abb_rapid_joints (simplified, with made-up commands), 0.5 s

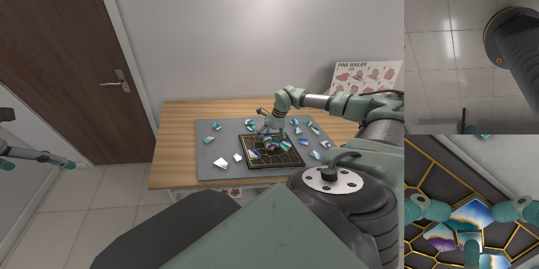R joints 51 88 -72 93 -116 82 -91, 338 -592 44, -1 -1 -100, -31 -95 1, 46, tips 0 -31 133, 26 15 132, -27 15 133. L joints 107 49 -81 120 -116 129 -62, 395 220 316, 0 0 -100, 0 -100 0, 142, tips 0 82 147, 71 -41 147, -71 -41 147. Torso joints 427. Base. Head -31 48. Camera 93 -42 611, 57 -34 -75, -51 -86 0
T_ROB_R: MoveAbsJ [51.3,88.1,-72.5,92.6,-116.3,82.4,-90.5], v10, fine, tool0;
T_ROB_R: g_MoveTo 45.6;
T_ROB_R: Set_thumb [0.0,-31.1,132.6];
T_ROB_R: Set_index [26.3,15.4,132.3];
T_ROB_R: Set_middle [-26.7,15.5,132.7];
T_ROB_L: MoveAbsJ [106.5,48.9,-80.8,119.8,-115.7,129.0,-62.0], v10, fine, tool0;
T_ROB_L: g_MoveTo 142.1;
T_ROB_L: Set_thumb [0.0,82.0,146.6];
T_ROB_L: Set_index [71.1,-41.1,146.5];
T_ROB_L: Set_middle [-71.1,-41.0,146.5];
Set_torso [427.4];
Set_base [0.0,0.0,0.0];
Set_head [-30.9,48.1];

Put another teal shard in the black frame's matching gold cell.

T_ROB_R: MoveAbsJ [51.1,86.0,-70.4,117.4,-127.5,88.6,-58.7], v300, fine, tool0;
T_ROB_R: g_MoveTo 46.2;
T_ROB_R: Set_thumb [0.0,-31.3,132.6];
T_ROB_R: Set_index [26.4,15.6,132.2];
T_ROB_R: Set_middle [-26.5,15.1,132.6];
T_ROB_L: MoveAbsJ [106.5,48.8,-80.8,119.8,-115.7,129.0,-62.1], v10, fine, tool0;
Set_head [-30.7,48.0];
